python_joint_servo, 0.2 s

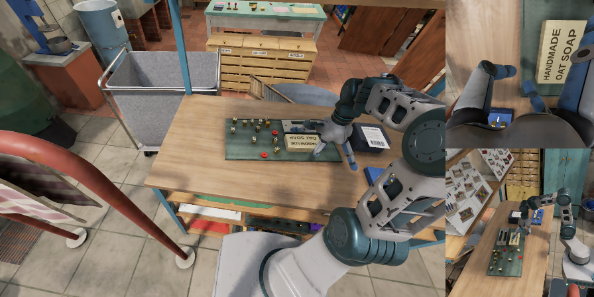R joints 52 -53 5 113 1 61 38, 493 -132 92, 2 -1 -100, 79 -62 2, 24, tips 0 -21 157, 124 0 138, 0 22 158, -125 0 138. Torso joints 547. Base. Camera 14 174 652, 60 9 -79, 15 -99 0
arm.servo_j([0.914, -0.925, 0.083, 1.978, 0.021, 1.065, 0.660])
arm.gripper.move(0.024)
arm.move_thumb(0.000, -0.021, 0.157)
arm.move_index(0.124, 0.000, 0.138)
arm.move_middle(0.000, 0.022, 0.158)
arm.move_ring(-0.125, 0.000, 0.138)
torso.move(0.547)
base.move(0.000, 0.000, 0.000)

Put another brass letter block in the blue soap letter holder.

arm.servo_j([0.778, -0.937, 0.069, 1.995, 0.012, 1.065, 0.984])
arm.move_ring(-0.124, 0.000, 0.138)
